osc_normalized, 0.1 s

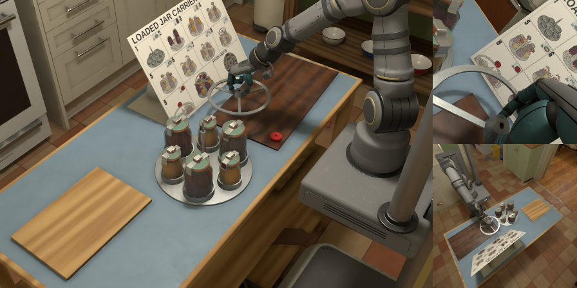R 488 -12 907, -1 0 -100, 96 27 -1, 10, tips 13 23 104, 13 55 105, 6 36 54. Base. Camera -148 986 1816, 42 -59 -69, -81 -59 0

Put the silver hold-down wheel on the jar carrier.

[0.049, 0.100, 0.092, 0.000, 0.001, 0.037, 1.00, 0.000, 0.000, 0.000, 0.000, 0.000, 0.000, 0.000, 0.003, -0.006, 0.000, 0.000, 0.000]
